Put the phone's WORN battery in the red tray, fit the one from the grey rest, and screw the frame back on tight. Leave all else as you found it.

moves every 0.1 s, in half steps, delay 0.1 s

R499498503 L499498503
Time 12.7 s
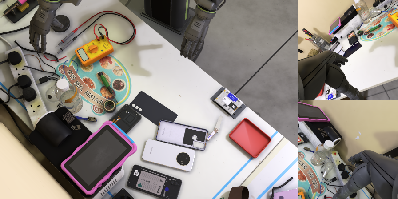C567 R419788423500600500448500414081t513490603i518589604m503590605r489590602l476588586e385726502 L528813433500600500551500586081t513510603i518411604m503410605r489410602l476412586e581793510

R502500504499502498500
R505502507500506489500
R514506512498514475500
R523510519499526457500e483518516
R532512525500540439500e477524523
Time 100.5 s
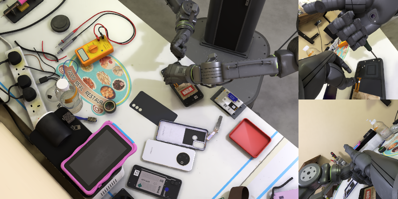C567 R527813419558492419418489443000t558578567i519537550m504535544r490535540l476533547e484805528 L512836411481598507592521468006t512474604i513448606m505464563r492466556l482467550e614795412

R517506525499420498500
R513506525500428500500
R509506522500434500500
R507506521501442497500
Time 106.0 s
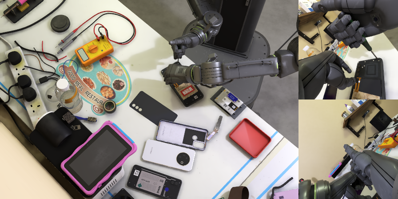C567 R519813416498492400401489503000t558578567i519537550m504535544r490535540l476533547e514815527 L513836411481598507592521468006t512474604i513448606m505464563r492466556l482467550e614795412

R526506515497420499500
R527506517497418499500
R526506520497416499500
R523506523497416499500
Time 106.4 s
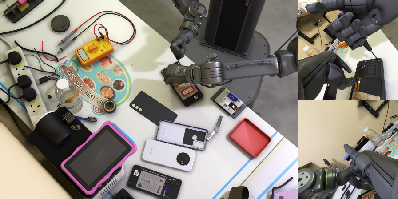C567 R525813418542492410409489459000t558578567i519537550m504535544r490535540l476533547e490808529 L512836411481598507592521468006t512474604i513448606m505464563r492466556l482467550e614795412

R519506525499418498500
R517506525499420498500
R512506523502426499500
R509506522502434499500
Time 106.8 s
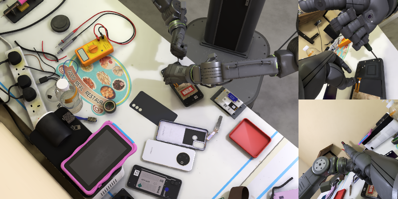C567 R530813422579491439438489422000t558578567i519537550m504535544r490535540l476533547e468796522 L512836411481598507592520468006t512474604i513448606m505464563r492466556l482467550e614795412

R505506522501442497500
R504506520499448498500
R502506521499450498500
R501506519501452497500
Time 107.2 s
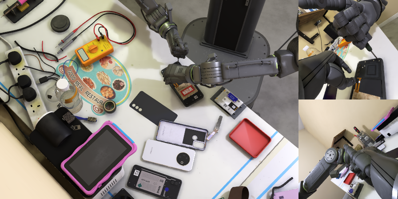C567 R531813426594492468467489406000t558578567i519537550m504535544r490535540l476533547e457786512 L512836411481598507592520468006t512474604i513448606m505464563r492466556l482467550e614795412

R499506518501452497500
R499506518501452497500
R497506519501452497500
R497506519502452499500
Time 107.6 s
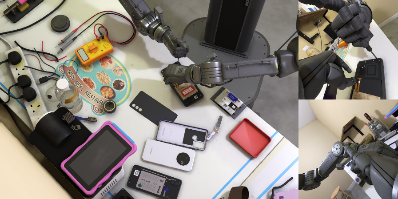C567 R532813430600492495494489401000t558578567i519537550m504535544r490535540l476533547e453780503 L512836411481598507592520468006t512474604i513448606m505464563r492466556l482467550e614795412

R496506517502452499500
R494508518502452499500
R494508516501456497500
R495506513501464497500
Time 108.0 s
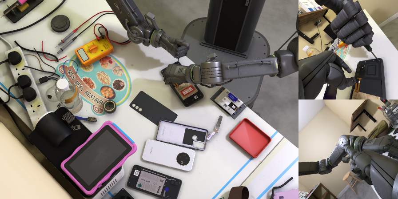C567 R531813434597493523522489403000t558578567i519537550m504535544r490535540l476533547e452777495 L512836411481598507592520468006t512474604i513448606m505464563r492466556l482467550e614795412

R497502508502476499500
R500498504
R502494504
R501492502
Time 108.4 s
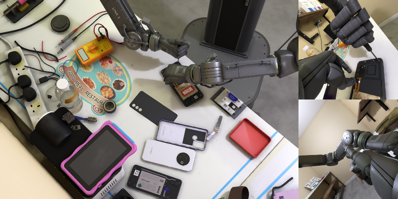C567 R530813435593493535534489407000t558578567i519537550m504535544r490535540l476533547e452777492 L512837411481598507592520468006t512474604i513448606m505464563r492466556l482467550e614795412

R501492502501500497500
hold
hold
hold
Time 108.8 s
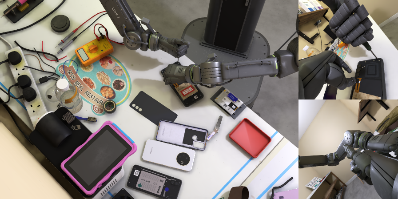C567 R530812435593491535534489407000t558578567i519537550m504535544r490535540l476533547e452776492 L512836411481598507592520468006t512474604i513448606m505464563r492466556l482467550e614795412

hold
R507496486499544498500
R512494471499586498500
R511494463500618500500
